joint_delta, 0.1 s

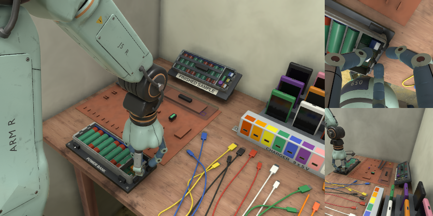R joints 38 2 134 12 36 92, 238 -198 41, 0 0 -100, -76 -64 0, 24, tips 0 -20 146, 18 10 147, -17 10 147. Torso joints 150. Camera -254 -161 608, 78 -12 -62, -13 -99 4

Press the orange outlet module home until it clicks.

R499499509502492483501i500500500m500500500
